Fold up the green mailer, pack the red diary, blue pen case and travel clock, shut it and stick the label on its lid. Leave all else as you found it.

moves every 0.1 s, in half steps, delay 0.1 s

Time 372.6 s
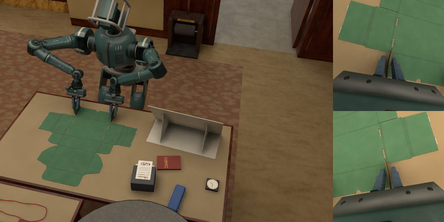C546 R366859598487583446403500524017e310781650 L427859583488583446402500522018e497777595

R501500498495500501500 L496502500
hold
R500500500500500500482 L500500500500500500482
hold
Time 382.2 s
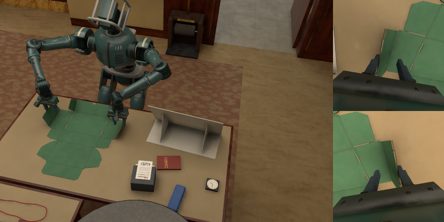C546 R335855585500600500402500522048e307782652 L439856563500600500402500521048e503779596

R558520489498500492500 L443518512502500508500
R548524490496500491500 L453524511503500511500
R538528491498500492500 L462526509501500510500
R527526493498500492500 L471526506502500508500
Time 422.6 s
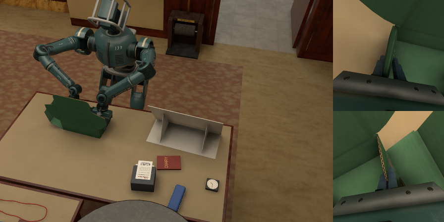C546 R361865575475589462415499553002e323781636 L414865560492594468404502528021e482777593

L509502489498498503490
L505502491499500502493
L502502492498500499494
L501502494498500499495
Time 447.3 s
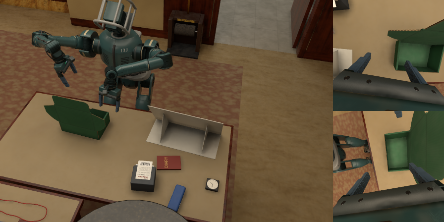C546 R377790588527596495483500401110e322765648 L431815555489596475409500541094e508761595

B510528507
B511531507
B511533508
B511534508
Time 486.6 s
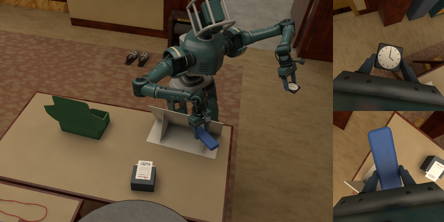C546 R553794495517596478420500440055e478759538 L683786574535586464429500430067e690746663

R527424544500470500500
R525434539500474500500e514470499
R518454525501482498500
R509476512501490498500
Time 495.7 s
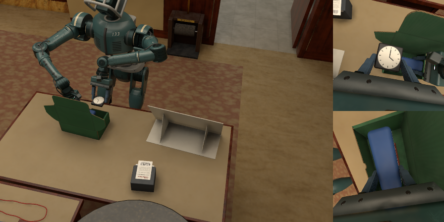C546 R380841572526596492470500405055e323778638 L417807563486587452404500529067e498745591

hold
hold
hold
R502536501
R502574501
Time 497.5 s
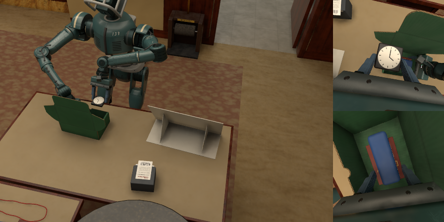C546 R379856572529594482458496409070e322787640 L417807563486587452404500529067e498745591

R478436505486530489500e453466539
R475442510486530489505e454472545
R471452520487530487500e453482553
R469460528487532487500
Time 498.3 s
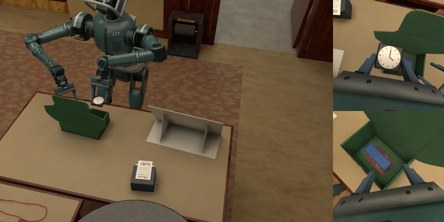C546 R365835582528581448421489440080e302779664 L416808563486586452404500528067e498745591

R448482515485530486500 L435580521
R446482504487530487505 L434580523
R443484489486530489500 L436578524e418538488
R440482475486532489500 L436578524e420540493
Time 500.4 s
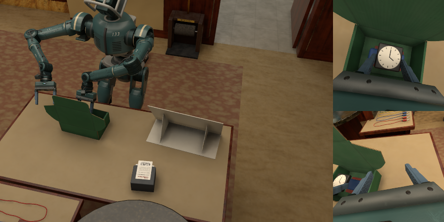C546 R333825574504557418400500495089e295784684 L389842572486586452404500528067e463763586

L498552499502498501500
L498562499
L500556500
L501542503
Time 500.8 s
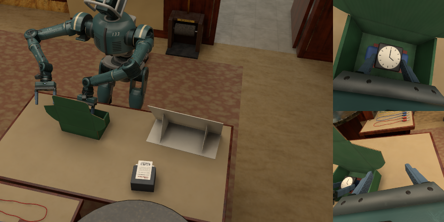C546 R333825574504557418400500495089e295784684 L389852572486587452404500527067e462769586

L502528501500500500511
L500516500
hold
hold
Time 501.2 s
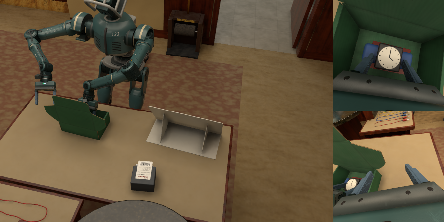C546 R333825574504557418400500495089e295784684 L389858572486587452404500527078e460773586

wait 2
L500470500500500500505
R504500498 L505440496497502501506
R525496490e506498475 L525436478491508504500
R548494480 L549450462484514507500
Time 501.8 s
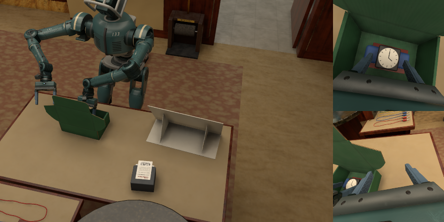C546 R333825574504557418400500495089e295784684 L389851572486586452404500528084e462769586

R558492474 L560458452482518510500
R554494477 L560458452481518512503
R533496485 L560456452479518511500
L559456454479518511500
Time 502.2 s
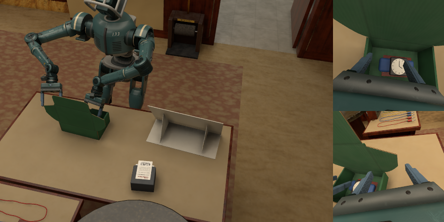C546 R344824569504557418400500495089e298786675 L401841562474578443408498540087e480762584

L559456454479518511500
L556456455479518511503e602508525
L553458455480516509500e599522530
L549464462483514508500e588524533
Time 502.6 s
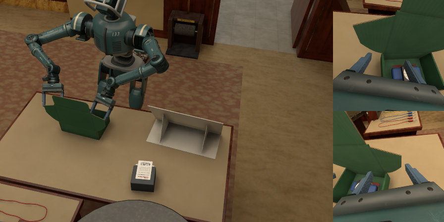C546 R345824568504557418400500495089e299786673 L414831552459565436415498552090e503761588

R500500500 L532474475488508504500e558518524
L516486486493504503500e529508513
L506496494
R500500500499500502500
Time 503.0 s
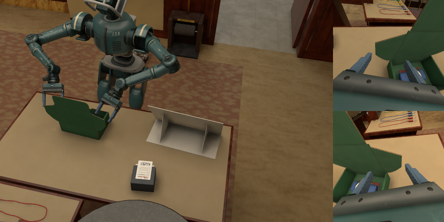C546 R345824568504557418400500495089e299786673 L421825546452558434419500559090e516765593

hold
hold
R492500467 L483500466
R486500438501500498489 L468498438500498500489
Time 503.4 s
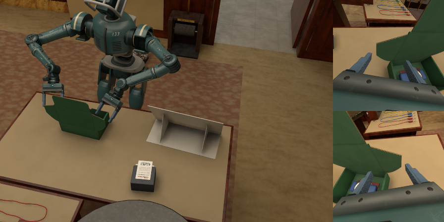C546 R345824568503557418400500496089e299787673 L422825546452557434419500559090e516764594

R493500446501502498500 L470500449500494500500
R503500476500508500481 L484500481500490500478
R508498498499514502500 L492498502500486500500
R515500507500514500490 L493500512500486500488
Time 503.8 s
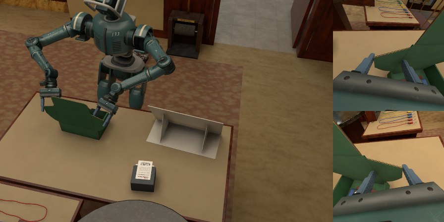C546 R344824559502558418400500498070e302787666 L416825536455557432417500555071e508764590

R522498518503504499500 L492500528501496498500
R535498531504492498489 L488500547504508498490
R541500537508492498500e495488504 L485500554509510496500
R540504534513498498487 L487502548513502494487
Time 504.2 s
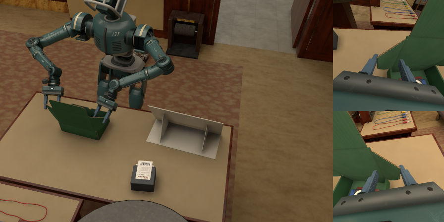C546 R346823563497559419400500504053e302788666 L417824541460558430414501550053e508764590

R541500525519504500500 L480500540517494492500
R539498517524512498489 L476500535521488489489
R527498509524514498500 L481498524519486488500
R518496504520514498493 L488496512517486492493e459474494
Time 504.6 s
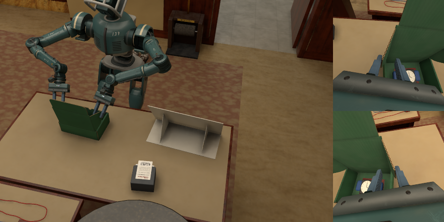C546 R354824568494569428400500508033e304786661 L413825550466569436412500547033e502760588

R513496501515514498500 L490496508516486493500
R512496500515514498493 L491496506514486492493
R508498502518514497500 L495498504517486492500
R503498502519514495494 L500498500519486493493
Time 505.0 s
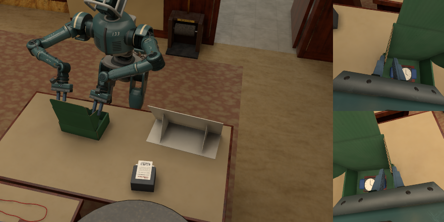C546 R357823569488578439402500519019e309784654 L411824552477578442407500537020e494755587

R502498501519512495500 L500498500519486493500
R502498501519512495500 L499498502518488494500
L499498502511492497500
R502498501504502500500
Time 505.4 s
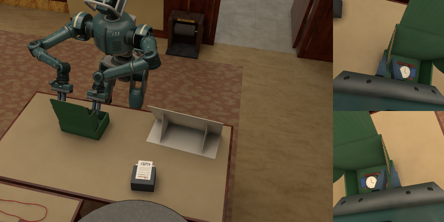C546 R358823569486587452404500528013e313782648 L411824553486587452404500527013e489754586

hold
R500500500500500500487 L500500500500502500487
hold
L500500500500500500500
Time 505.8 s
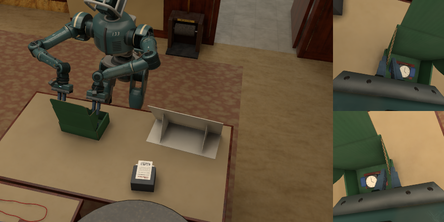C546 R358823569485588454404500529010e313782648 L411824553487588454404500526012e489754586

hold
hold
hold
R506510513492500502500 L502510513491502504500
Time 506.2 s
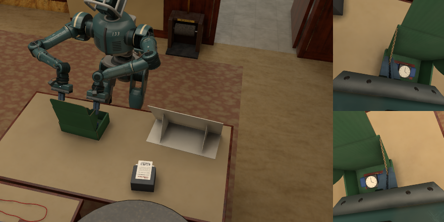C546 R357823570485588454405500530002e313782648 L411824553488588453403500526002e489754586

R512520526484500504500 L505518526482504506500
R514526534482500506500e484514523 L507526535482504506500
R513532532486498503500 L506532532488502504500
R513538529489498503500 L506538529491502504500
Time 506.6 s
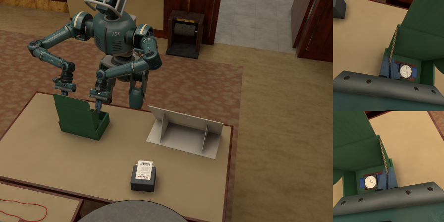C546 R359825575481580443405500532002e311784651 L413826558485580442404500526002e491755586

R511542528489498503500 L504542528491502504500
R511546523491496504500 L504546524489504503500
R509548520491496504500 L504548521489504503500
R508550517490498505500 L503550518489502503500
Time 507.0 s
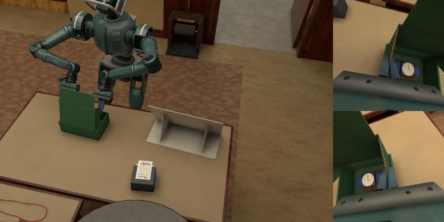C546 R361832580478572434405500531003e309789655 L414833563482572433403500526003e490760585

R508548514490498505500 L500550516489502503500
R505548510488498504500 L499550513489504503500
R505546508490498505512e506526506 L498548511490504501500
R505532503496498502500e503514502 L499534506496502500500e485518498
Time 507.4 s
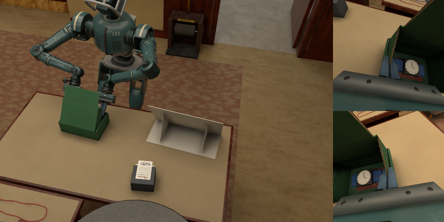C546 R362841583476562426405501532004e309796658 L415841566479562425403499526003e487768584

R503510499500498500500e500502500
hold
R501498503502500501511
R501490514
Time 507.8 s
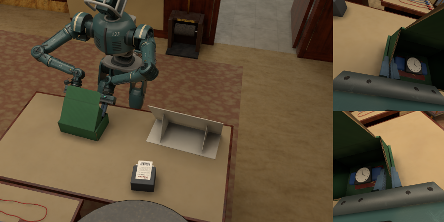C546 R362843583476562425405500531019e310798659 L415843566479561424404500527002e485771584

R499480528500500500505
R496468542503500499500
R487462548508500498508
R465470542518500494500
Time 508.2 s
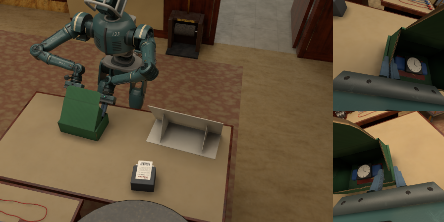C546 R362838591476563426405500531032e308796661 L415844566479561424404500527002e485771584

R445482532526500492508e460450550
R438484525529500492500e462448554
R443480524529498492506e469450551
R471456513524486496500
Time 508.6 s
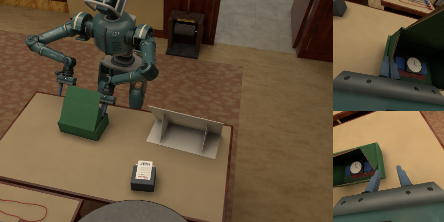C546 R351833598480577439405499530048e300787671 L415844566479561424404500527002e485771584

R498430499519474500505
R510418495517468503500
R512418496517466503506
R512418496517466503500
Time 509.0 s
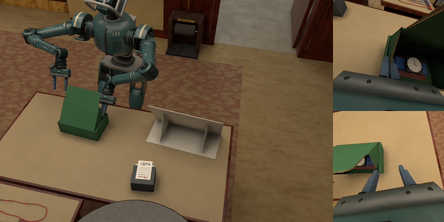C546 R350818599491585448401496511059e297777675 L415844566479561424404500527002e485771584

R513418494515466502505
R513418494515466502500
R512418496516466505505
R512418496516466505500e516454470
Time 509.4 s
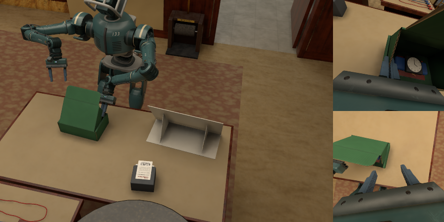C546 R353799598501590457401494484070e298768672 L415844566479561424404500527002e485771584

R515422495517466503506
R523436489517466503500
R537454478515466502505
R553476467515466502500
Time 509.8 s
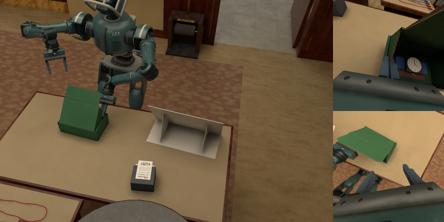C546 R357783596508595470409495458081e302760664 L415844566479561424404500527002e485771584

R566496461516466505506
R569508460516466505500
R565516462514466504505
R551538470515466502500
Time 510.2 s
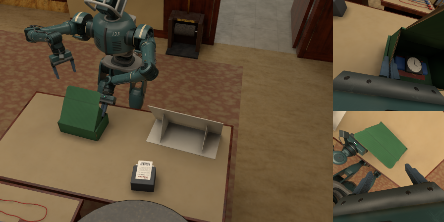C546 R371782588511598485424499436093e314756648 L415844566479561424404500527002e485771584

R540560477515466502505e542518458
R529574483515466502500
R527578486514468504506
R527580486514468504500
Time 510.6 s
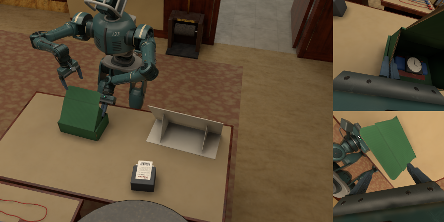C546 R380796583511599500443506418103e324760638 L415844566479561424404500527002e485771584

R526580485514466504505
R524580487515466502500
R523574489515468502500
R514546492508480502500
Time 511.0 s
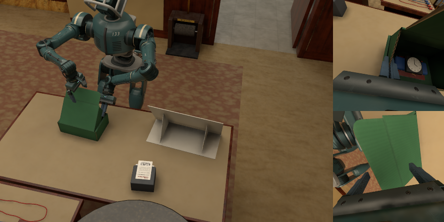C546 R386813580507599514465516408110e333769631 L415844566479561424404500527002e485771584

hold
hold
hold
R501500498
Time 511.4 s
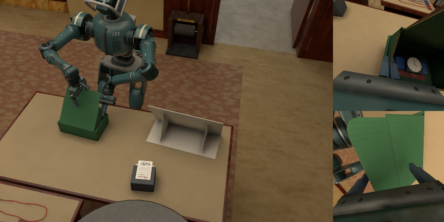C546 R387817580505598516470517406110e337771629 L415844566479561424404500527002e485771584

hold
R500508507
R504524521e483506508
R503530525
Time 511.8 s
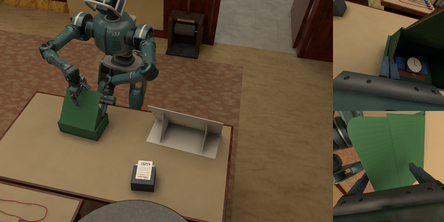C546 R387818581505599516470517406110e337772629 L415844566479561424404500527002e485771584

R503520518
R502510508 L500504500501502498513
R502506504503500499500
hold
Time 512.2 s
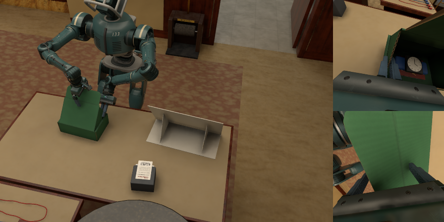C546 R388822584505599516470517406110e334773630 L415844567478561424404500528012e486771584

hold
R501502503 L503494507500500500511
L510484518
L520472529503498499505
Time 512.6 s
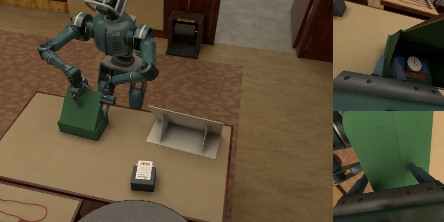C546 R388822584505599516470517406110e334773630 L415843568478561424404500528026e486771584

L532464536505498499500
L547466526512500496508
L560476506520500494500
L565482490527500491508
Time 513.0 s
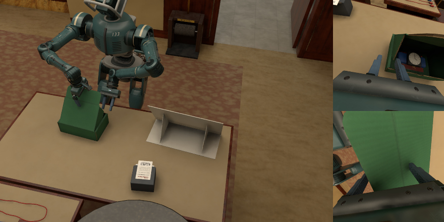C546 R388822584505599516470517406110e334773630 L423836573480567429404500527037e493765585

L567484487530500490500
R502504504 L548488483527494498497
R504512512 L518498471522484511500
R506522518 L495506462517476518497
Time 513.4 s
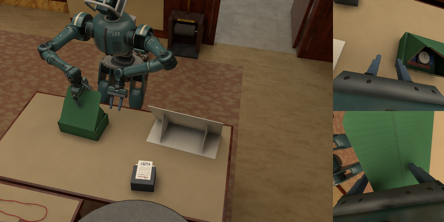C546 R388822585505599516470517406110e334774630 L435833570483581443403497524042e511758592

R505526519 L491508462518474520500
R506526518 L492508460518476520496
R506528518 L490506459515476521500e503504499
R504530516 L490506459515474521497
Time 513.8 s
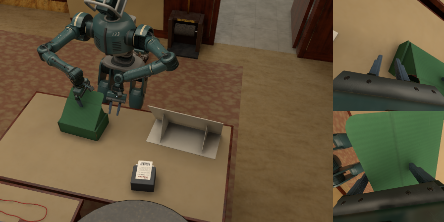C546 R389827589505599516470517406110e332776631 L434835561480585451402480504035e513760593

R505530515 L489506460516474519500
R503532514 L491506462518476520497
R503530511 L489506460518476520500
R501530510 L488506462516474519497
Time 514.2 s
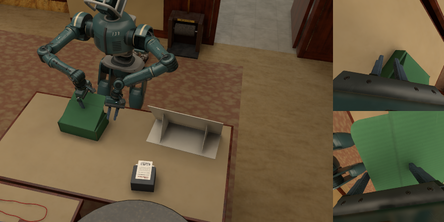C546 R390834592505599516470517406110e331780632 L431836553475587458408466482029e513762592

R502532508 L481508465517474518500
R501534503497500501486 L474508470518476516496
R497532493492500502500 L466508475519476514500
R496530488485500505480 L461510479520474513497
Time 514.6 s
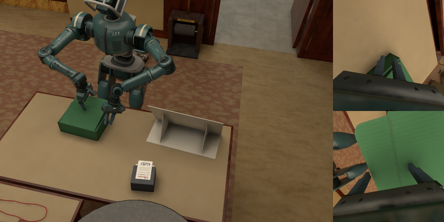C546 R391841593505599514470515406100e331783633 L427838546471589465418458460022e509765590

R497528489479500508500 L457512483523474512500
R497524493473500509496 L450512486524476510496
R499518495468500511500 L446512488524476510500
R498514496465500511500e486494508 L446510488523474509497
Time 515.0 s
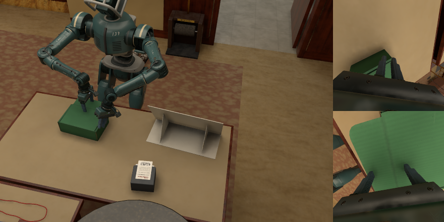C546 R390846591498600496470496405084e329785634 L416840542469592476432461438015e499768587

R499512497465500511500e490494505 L446510488523474509500
R498512496465500511500e492500505 L446512488524476510497
R498514496465500511500e496502502 L446512488524476510500
R499514495468500511500e503506499 L447512487523474509500
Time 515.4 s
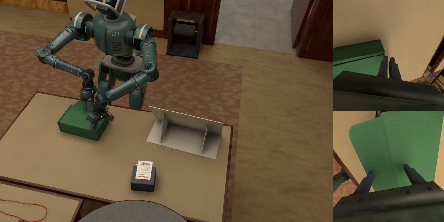C546 R390848590490595470471468410084e327784636 L404843540466593487448470420008e487773584

R499512495473500509500 L446510485523474509500
R500510500485500505513 L445510487524476510492
R502508508503500499500 L445512487524476510500
R503506514518500494522 L456522494521478508500
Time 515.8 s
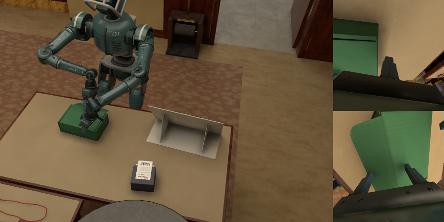C546 R390850590486588456473453416092e328785635 L392845537460592498467483407000e473779584

R504502516524500491500 L473546509513484506500
R504498512520500494500 L489548514505492503500
L499524506
R501500503
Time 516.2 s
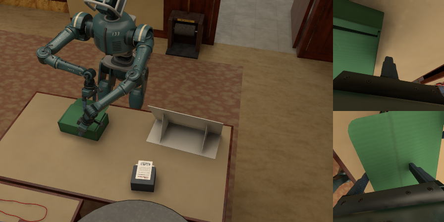C546 R391850592490594468471467410109e327785636 L387853539457590502476491403000e465785586

L501500498500500500500
hold
hold
R500500500505500499500 L503500514
